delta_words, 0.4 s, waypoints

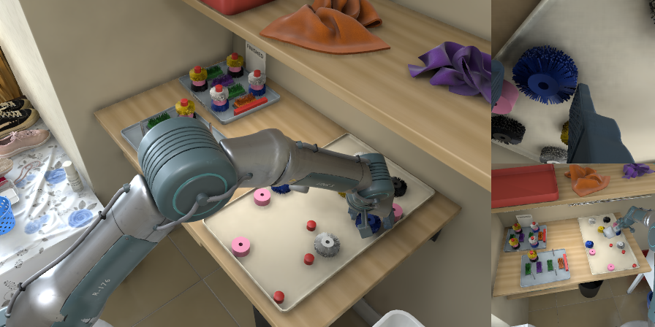R 257 786 622, 15 91 40, -94 0 35, 63. Base. Camera 816, -1 70 71, 100 1 0

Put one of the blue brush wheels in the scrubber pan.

R right 1 down 3 tipaway 0 B500500500
